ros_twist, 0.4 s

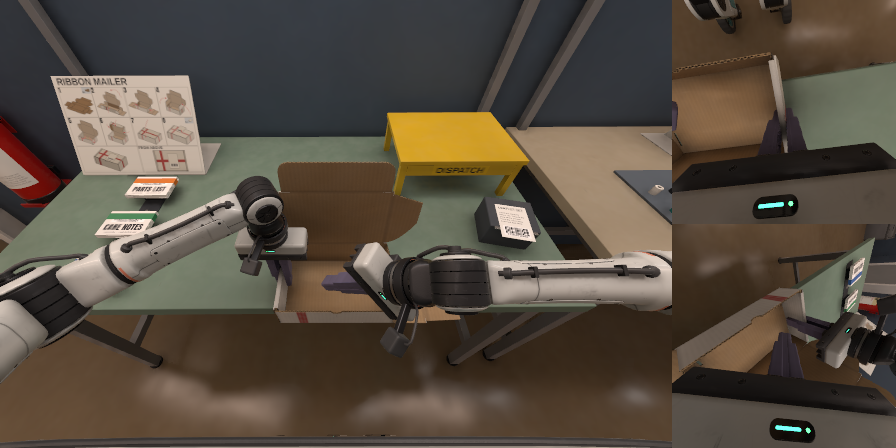R 386 10 115, 37 60 -71, 35 62 71, 0. L 440 120 30, 0 0 -100, 0 100 0, 9. Base. Head 0 50. Camera 147 -1 578, 64 0 -76, 0 -100 0

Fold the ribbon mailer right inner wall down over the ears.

right_twist: {linear: {x: 0.000, y: -0.283, z: -0.007}, angular: {x: -0.16, y: 0.10, z: 0.41}}
right_gripper: {position: 0.000}
left_twist: {linear: {x: 0.000, y: 0.000, z: 0.000}, angular: {x: 0.00, y: 0.00, z: 0.00}}
left_gripper: {position: 0.008}
cmd_vel: {linear: {x: 0.000, y: 0.000}, angular: {z: 0.000}}
head: {pan: 0.00, tilt: 0.00}
